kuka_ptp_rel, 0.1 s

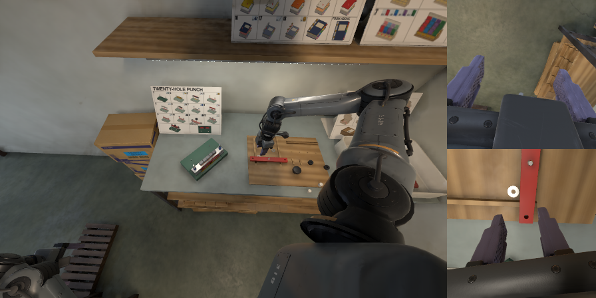R joints 76 97 -103 112 -64 -9 58, 277 -531 117, 0 -1 -100, -71 70 0, 42. L joints 34 6 -3 74 21 -110 14, 604 303 151, 0 0 -100, 58 -82 0, 94. Torso joints 572. Base. Camera 200 -57 811, 30 -44 -85, -82 -57 0

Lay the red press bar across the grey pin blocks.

R: PTP_REL {A1 -0.82, A2 2.78, A3 -0.84, A4 0.66, A5 2.08, A6 0.13, A7 0.82}
L: PTP_REL {A1 -0.07, A2 0.00, A3 -0.01, A4 0.08, A5 0.01, A6 -0.03, A7 0.00}
